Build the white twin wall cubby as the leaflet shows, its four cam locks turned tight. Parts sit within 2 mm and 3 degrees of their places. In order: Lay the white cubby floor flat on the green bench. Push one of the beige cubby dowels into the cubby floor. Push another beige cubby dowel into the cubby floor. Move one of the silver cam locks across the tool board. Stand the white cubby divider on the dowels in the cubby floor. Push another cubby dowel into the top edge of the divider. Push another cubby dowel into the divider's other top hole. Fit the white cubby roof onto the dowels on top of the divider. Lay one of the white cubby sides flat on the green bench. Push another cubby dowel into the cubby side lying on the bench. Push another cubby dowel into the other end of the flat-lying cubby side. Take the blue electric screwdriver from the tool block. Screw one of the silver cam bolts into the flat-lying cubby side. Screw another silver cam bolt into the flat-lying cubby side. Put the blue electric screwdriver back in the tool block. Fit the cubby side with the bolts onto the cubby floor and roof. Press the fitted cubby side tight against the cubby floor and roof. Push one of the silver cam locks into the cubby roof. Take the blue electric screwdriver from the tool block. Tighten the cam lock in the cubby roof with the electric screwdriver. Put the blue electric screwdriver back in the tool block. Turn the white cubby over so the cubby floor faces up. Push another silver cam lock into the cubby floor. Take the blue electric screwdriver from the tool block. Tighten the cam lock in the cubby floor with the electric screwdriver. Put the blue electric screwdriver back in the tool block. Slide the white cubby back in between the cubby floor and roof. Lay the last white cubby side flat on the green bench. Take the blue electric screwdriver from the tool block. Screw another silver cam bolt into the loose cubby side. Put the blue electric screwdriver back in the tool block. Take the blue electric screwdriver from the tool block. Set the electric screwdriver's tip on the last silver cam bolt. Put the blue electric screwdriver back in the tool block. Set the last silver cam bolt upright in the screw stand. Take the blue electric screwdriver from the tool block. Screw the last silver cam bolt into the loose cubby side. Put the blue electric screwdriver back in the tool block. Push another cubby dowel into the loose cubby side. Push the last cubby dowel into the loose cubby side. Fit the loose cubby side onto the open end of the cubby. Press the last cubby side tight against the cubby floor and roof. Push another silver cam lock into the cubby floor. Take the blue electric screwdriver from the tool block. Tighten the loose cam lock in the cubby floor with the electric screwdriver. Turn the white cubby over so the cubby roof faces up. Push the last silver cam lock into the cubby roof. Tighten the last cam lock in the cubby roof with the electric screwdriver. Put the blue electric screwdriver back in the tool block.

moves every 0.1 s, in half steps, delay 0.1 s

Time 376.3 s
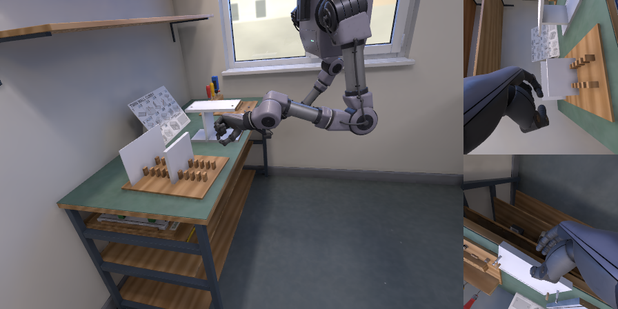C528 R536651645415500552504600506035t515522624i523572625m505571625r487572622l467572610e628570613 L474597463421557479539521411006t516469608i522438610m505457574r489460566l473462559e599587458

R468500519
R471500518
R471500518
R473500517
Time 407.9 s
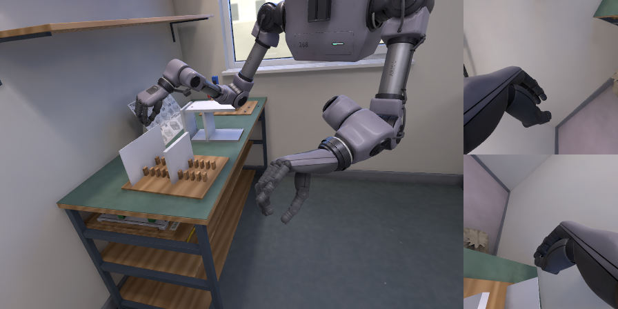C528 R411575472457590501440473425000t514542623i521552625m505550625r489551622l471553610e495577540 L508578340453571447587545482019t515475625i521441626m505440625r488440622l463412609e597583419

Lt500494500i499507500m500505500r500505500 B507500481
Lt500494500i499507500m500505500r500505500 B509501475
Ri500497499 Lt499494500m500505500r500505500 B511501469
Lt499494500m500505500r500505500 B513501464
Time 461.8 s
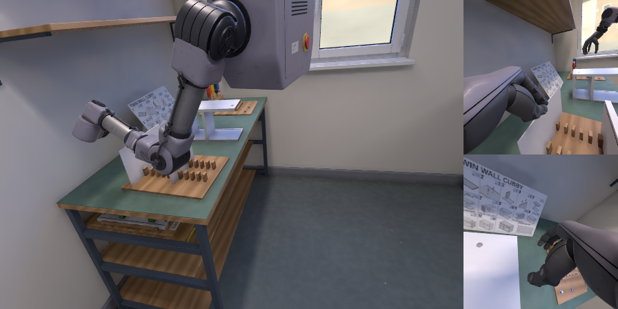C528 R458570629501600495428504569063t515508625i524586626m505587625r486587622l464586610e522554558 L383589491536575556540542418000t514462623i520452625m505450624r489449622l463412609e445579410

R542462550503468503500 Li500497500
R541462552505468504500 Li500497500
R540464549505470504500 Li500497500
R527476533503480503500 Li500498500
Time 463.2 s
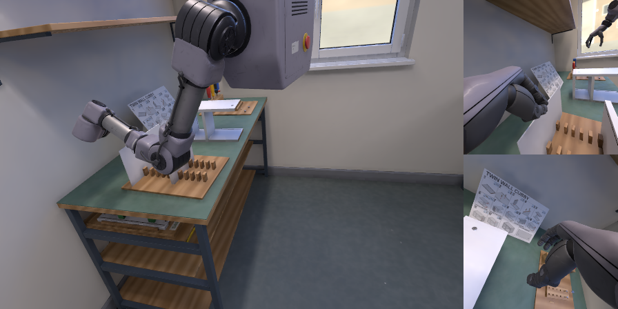C528 R467561642499600498412500547064t515507625i524586626m505587625r486587622l464586610e529542570 L384589492536575556540542418000t514462623i520452625m505450624r489449622l463412609e446579412

Li500497500 B504470508
Li500497500 B505463510
Li500497500 B506457512
Li500497500 B507450514
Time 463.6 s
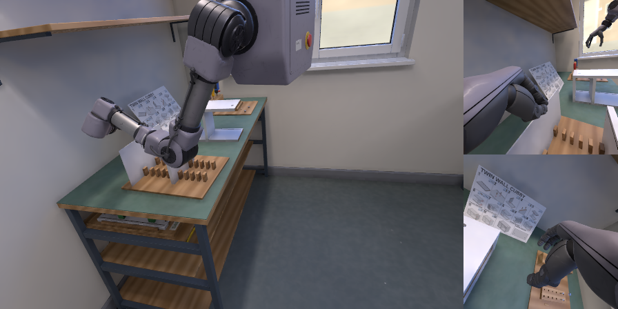C528 R468561653499600498410500545064t515507625i524586626m505587625r486587622l464586610e531542584 L388589501534575557542542419000t514462623i520452625m505450624r489449622l463412609e453579423

Li500497500 B509444516
Li500498500 B509440517
Li500498500 B510436518
B510434518
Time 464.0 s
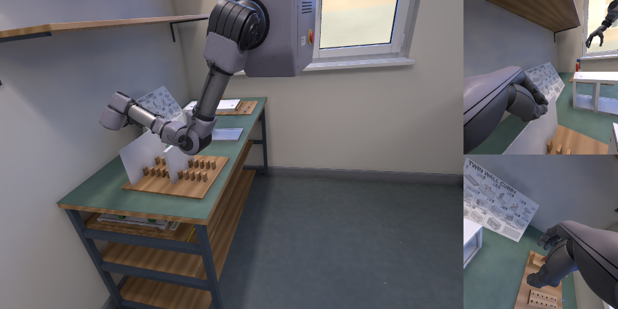C528 R466561674499600498408500540064t515507625i524586626m505587625r486587622l464586610e533542608 L394589518531575558546542422000t514462623i520452625m505450624r489449622l463412609e463579444

Li500497500 B510431519
Li500497500 B510430519
Li500497500 B511428520
Li500497500 B511429520
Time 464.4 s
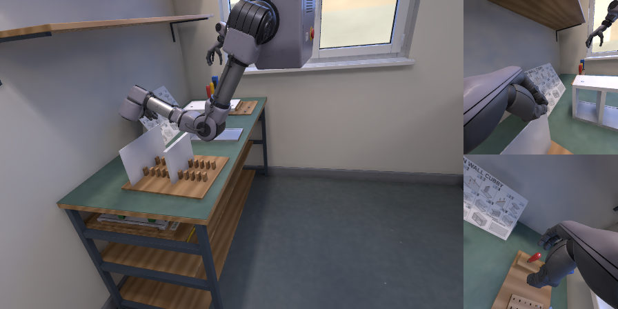C528 R464561698499600498406500535064t515507625i524586626m505587625r486587622l464586610e534542638 L401589539528575560550542424000t514462623i520452625m505450624r489449622l463412609e474579469

Li500497500 B511431519
Li500498500 B510433519
B509437518
B509438517
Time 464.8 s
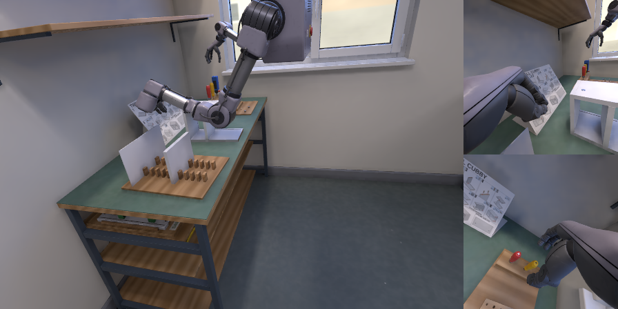C528 R460561723499600498404500529064t515507625i524586626m505587625r486587622l464586610e534542665 L406589560525575562555542427000t514462623i520452625m505450624r489449622l463412609e483579494

Li500497500 B509442516
Li500497500 B508447514
Li500497500 B507454513
Li500497500 B505461511
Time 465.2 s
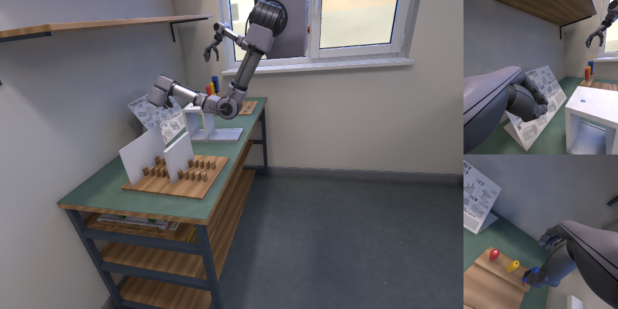C528 R456561742499600498403500525064t515507625i524586626m505587625r486587622l464586610e532542687 L409589577522575563558542430000t514462623i520452625m505450624r489449622l463412609e489579514

R499502497 Li500498500 B504467509
B503475507
B503483505
Li500497500 B502491503
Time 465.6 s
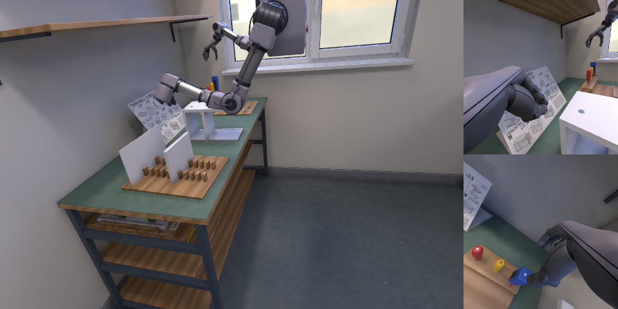C528 R453561753499600498403500522064t515507625i524586626m505587625r486587622l464586610e531542698 L411589586520575563560542431000t514462623i520452625m505450624r489449622l463412609e492579524

Li500497500
Li500497500
Li500497500
Li500497500
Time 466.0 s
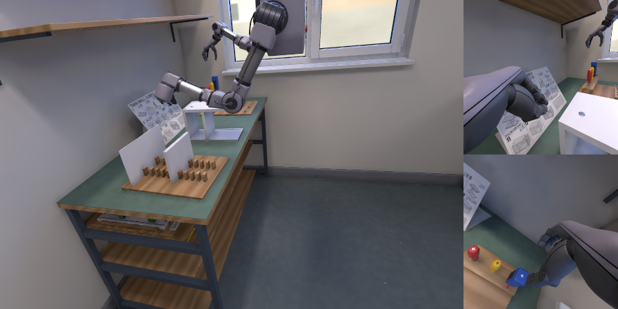C528 R453561753499600498402500522064t515507625i524586626m505587625r486587622l464586610e531542699 L411589587520575563560542432000t514462623i520452625m505450624r489449622l463412609e492579524

Li500498500
Li500498500
hold
hold
R501532503 Li500497500
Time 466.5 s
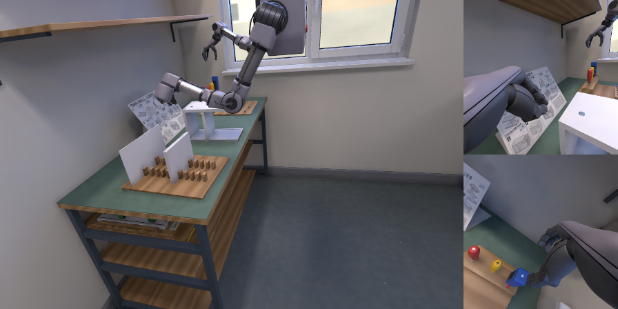C528 R453561754499600498402500522064t515507625i524586626m505587625r486587622l464586610e531542699 L411589587520575563560542432000t514462623i520452625m505450624r489449622l463412609e492579524

R503564503 Li500497500
R505580504 Li500497500
R504578506 Li500497500
R502570505 Li500497500
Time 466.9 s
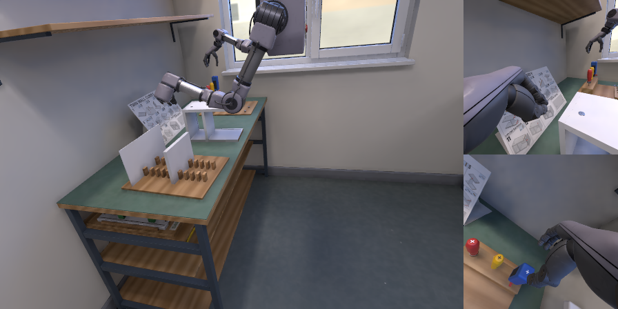C528 R454576755500600498402500522064t515507625i524586626m505587625r486587622l464586610e533547697 L411589587520575563560542432000t514462623i520452625m505450624r489449622l463412609e492579524

R503560503 Li500498500
R503544503500502500500 Li500498500
R501524503
hold
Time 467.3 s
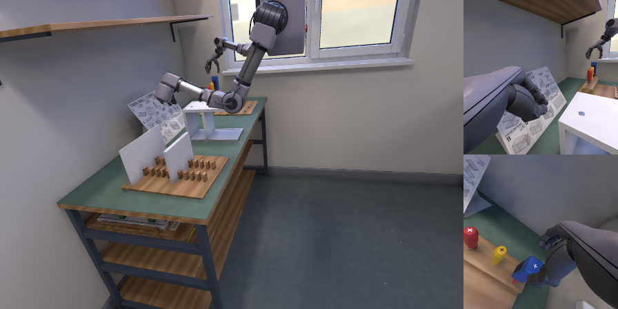C528 R454586755499600498403500523064t515507625i524586626m505587625r486587622l464586610e534549696 L411589587520575563560542432000t514462623i520452625m505450624r489449622l463412609e492579524

R500502500 Li500497500
Li500497500
Li500497500
Li500497500
Li500497500
Li500498500
Li500498500
R500504500
R500522500
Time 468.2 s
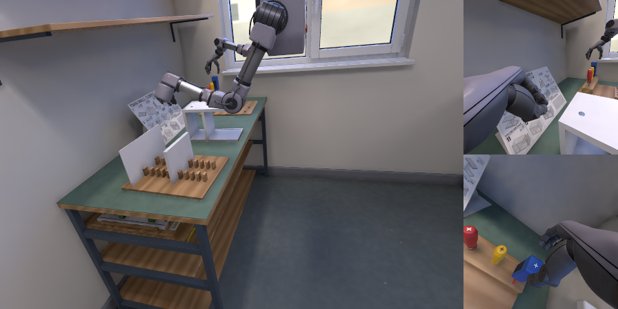C528 R454586756499600498403500523064t515507625i524586626m505587625r486587622l464586610e534549695 L411589587520575563560542432000t514462623i520452625m505450624r489449622l463412609e492579524

R501542498 Li500497500
R501550498 Li500497500
R500550500501500503500 Li500497500
R500548500 Li500497500
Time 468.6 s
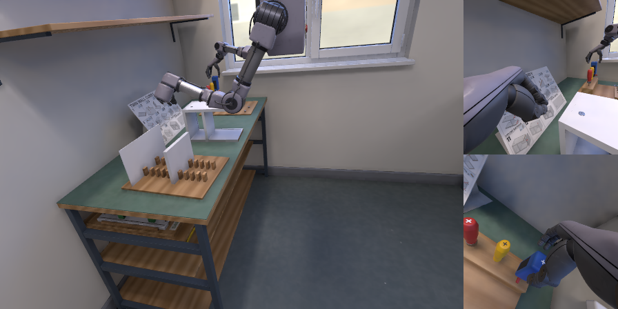C528 R454596755499600498403499523064t515507625i524586626m505587625r486587622l464586610e533552694 L411589587520575563560542432000t514462623i520452625m505450624r489449622l463412609e492579524

R501550498 Li500497500
R500550500 Li500498500
R500548500 Li500498500
R500528500
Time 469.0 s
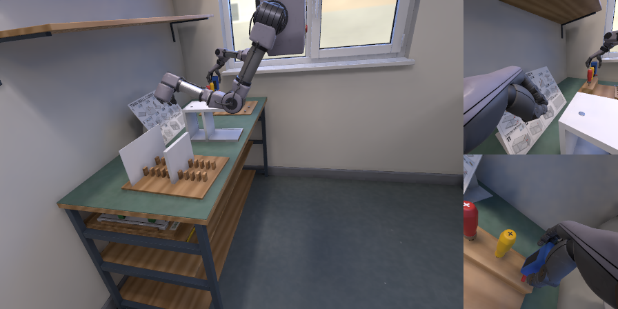C528 R454607755498600498403499523064t515507625i524586626m505587625r486587622l464586610e531553692 L411589587520575563560542432000t514462623i520452625m505450624r489449622l463412609e492579524

Li500497500
R500500500 Li500497500
R500500500 Li500497500
Rt500501500i500499500m500498500r500498500l500499500 Li500497500
Rt500505500i500495500m500495500r500495500l501496500 Li500498500
Rt500508500i499492500m500495500l501496500 Li500498500
